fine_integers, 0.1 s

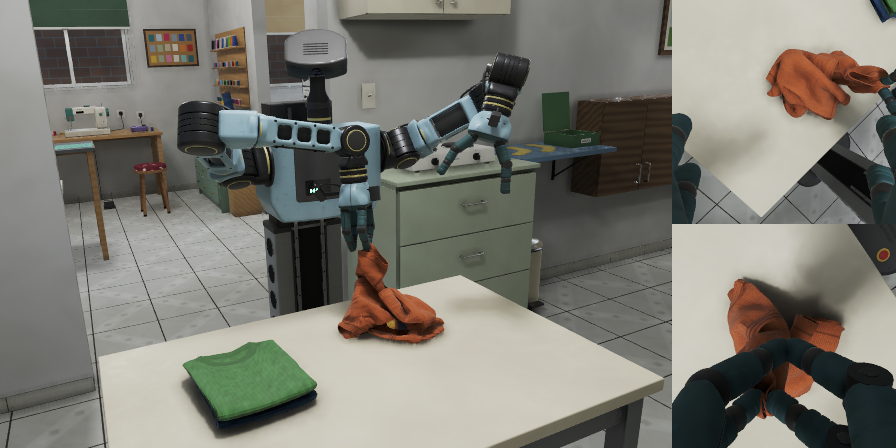R 377 -54 176, 16 0 -99, -74 66 -12, 0, tips 19 -3 131, 19 7 132, -19 -5 128, -19 -20 129. L 503 145 319, 1 -36 -93, -63 -73 28, 112, tips 19 66 131, 19 -66 131, -19 -66 131, -19 66 131. Base. Camera 1395 -575 548, -87 40 -27, 42 90 -4
37738,-5402,17587,-12385,27233,-1016,0,1852,-252,13146,1857,651,13172,-1857,-489,12784,-1857,-2032,12937,50275,14537,31857,26279,-9281,1880,11170,1857,6610,13104,1857,-6606,13105,-1857,-6607,13105,-1857,6613,13102,0,0,0

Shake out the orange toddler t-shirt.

38126,-5508,18036,-12558,27086,-1129,0,1852,2589,11145,1857,-3285,9953,-1857,-3435,10063,-1857,1459,11035,50025,14649,31851,26047,-9432,1926,11170,1857,6610,13104,1857,-6607,13105,-1857,-6607,13105,-1857,6613,13102,-12,14,1
